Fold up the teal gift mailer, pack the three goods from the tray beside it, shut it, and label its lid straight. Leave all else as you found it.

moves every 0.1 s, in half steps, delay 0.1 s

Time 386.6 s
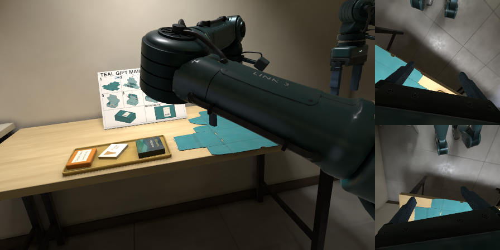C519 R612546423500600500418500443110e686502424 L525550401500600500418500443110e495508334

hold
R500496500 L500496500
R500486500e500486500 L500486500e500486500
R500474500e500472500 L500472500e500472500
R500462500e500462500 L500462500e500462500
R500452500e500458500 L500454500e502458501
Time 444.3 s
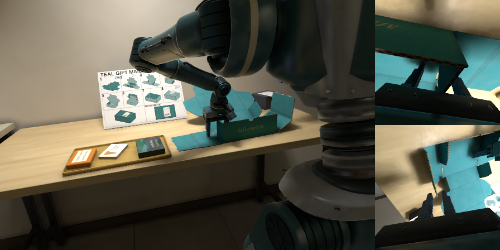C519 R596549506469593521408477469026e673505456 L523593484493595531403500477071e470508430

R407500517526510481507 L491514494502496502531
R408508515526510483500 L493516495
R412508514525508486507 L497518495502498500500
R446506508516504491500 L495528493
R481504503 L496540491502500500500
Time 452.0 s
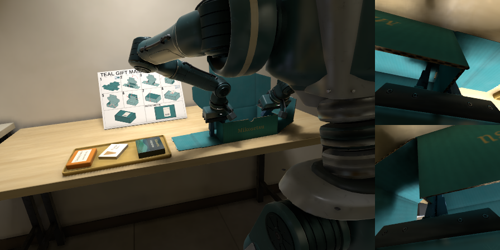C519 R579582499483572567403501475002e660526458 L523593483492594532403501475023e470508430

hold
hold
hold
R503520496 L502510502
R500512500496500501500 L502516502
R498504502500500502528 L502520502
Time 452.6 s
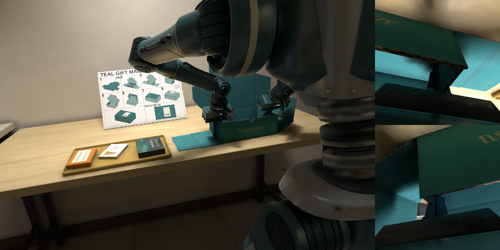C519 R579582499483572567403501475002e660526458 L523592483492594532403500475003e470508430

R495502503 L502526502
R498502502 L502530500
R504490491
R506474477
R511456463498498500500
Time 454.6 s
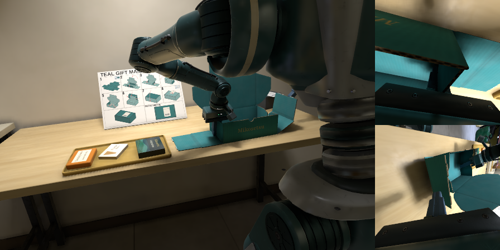C519 R608571503427567484436426480000e680519447 L523593483492594532403500475003e470508430

R483576505485500524500
R470560498491500515500
R463550493496500509500
R459540492497502507500
R465508493500502500500
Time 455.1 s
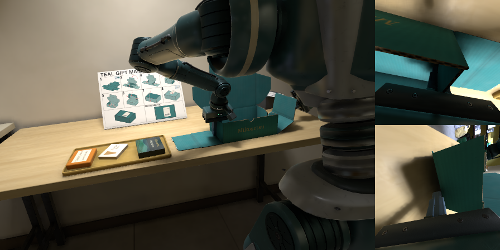C519 R600587502418553479449415487000e670530449 L523593483492594532403500475003e471508430

R469478494502500492500
R471466494503500486500
R467470494503500484500
R463472493505500483500
R463476493505500483500
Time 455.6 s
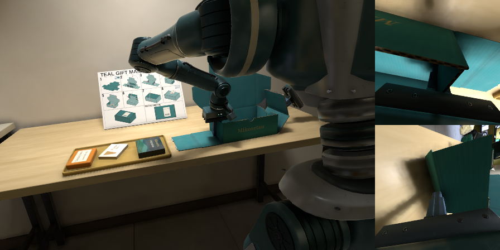C519 R591579500425563481439423484000e672525451 L523593483492594532403500475003e470508430

R461482492503498484500e493472517
R463488493503498486500
R476494495502500492500
R492500500
hold
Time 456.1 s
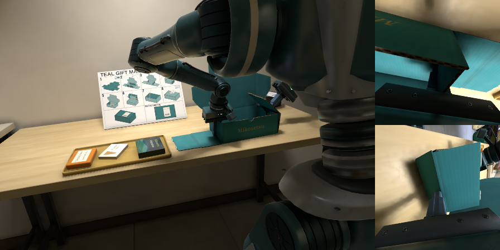C519 R584576498431571483432429482000e670521454 L523593483492594532403501475003e470508430

hold
R492496500
R486488499498500500510
R484486499
R486492499500500500519 L500530500
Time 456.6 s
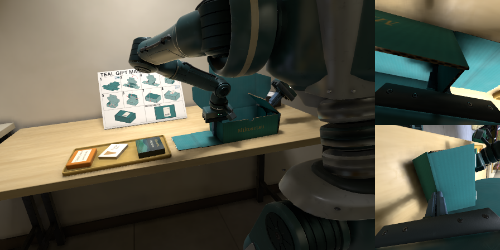C519 R582574498431571482432429482009e670520455 L523593483492594532403500475003e471508430

R484494499
R484494497498500500515 L500530500502500500500
R484496497
R484502497501498496526
R482518497503498484500
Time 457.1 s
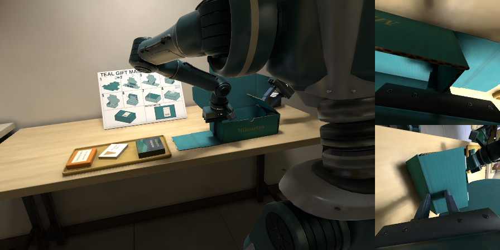C519 R578571497432571483431430482041e668519456 L523593483492594532403500475003e471508430

R482538497506500471516
R484532499509500461500
R492526500513500456495
R498524502513500452500
R502524502514500450493e443462530
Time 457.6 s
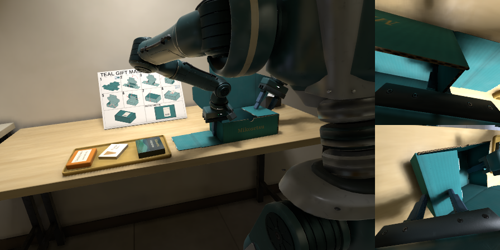C519 R576578496461592490411460477052e658513463 L523593483492594532403500475003e471508430

R506526503512500449500e436466528
R507530503513500454490
R507536503517500465500
R507538503521500477493
R506536503526502493500
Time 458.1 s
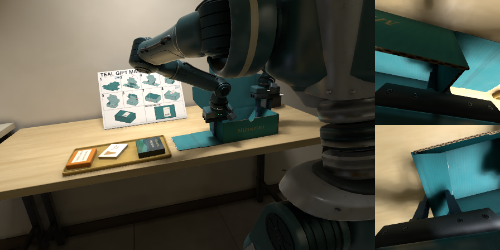C519 R577585497496600506403498475032e645508468 L523593483492594532403500475003e471508430

R500532500530502502500
R500530502529500508500
R500526502527500507500
R504516503517500505500
R506506503506500501493
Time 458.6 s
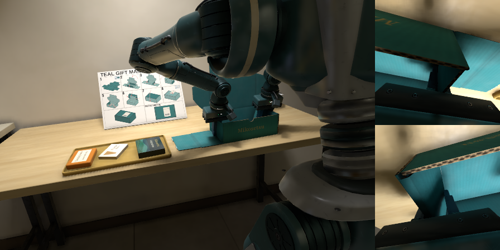C519 R577591496492595530403500475032e649510467 L523593483492594532403500475003e471508430

R509502506
R509502506498500500484
R513502509
R513502509500500498490
R509502508501500496490
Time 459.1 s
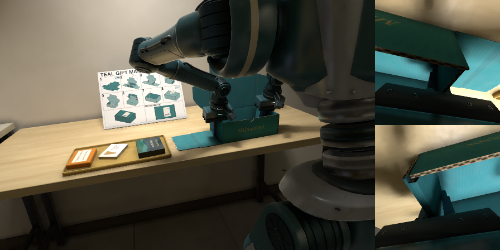C519 R579591496490595530403498475019e651510466 L523593483492594532403500475003e471508430

R509502508501500496491
R505502505500500498492
R503504505500500498493
R501504504500500498495
R501504504500500500495
